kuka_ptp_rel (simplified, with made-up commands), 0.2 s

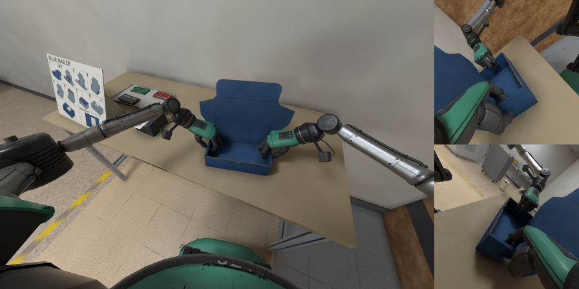R joints 55 49 -62 93 101 -60 -60, 471 -117 841, 3 12 -99, 5 99 12, 6, tips 15 35 123, 24 56 124, 4 57 123, -10 44 54, -22 41 51. L joints 60 49 -68 90 105 -59 -66, 478 117 841, 4 -11 -99, 2 99 -11, 8, tips 15 -37 121, 22 -60 124, 5 -59 123, -10 -43 56, -22 -42 51. Torso joints 262. Base. Head 10 45. Camera 119 14 1310, 63 12 -77, 17 -98 -2

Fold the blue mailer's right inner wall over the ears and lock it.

R: PTP_REL {A1 -0.02, A2 0.07, A3 0.01, A4 0.06, A5 0.04, A6 0.02, A7 -0.03}
R: GRIP(7.5)
R: SET_thumb({thumb_x -0.1, thumb_y -1.9, thumb_z -0.1})
R: SET_index({index_x 0.7, index_y 1.1, index_z 0.1})
R: SET_middle({middle_x -0.5, middle_y 1.1, middle_z 0.2})
L: PTP_REL {A1 0.01, A2 0.02, A3 -0.02, A4 0.09, A5 -0.05, A6 0.03, A7 0.09}
L: GRIP(0.0)
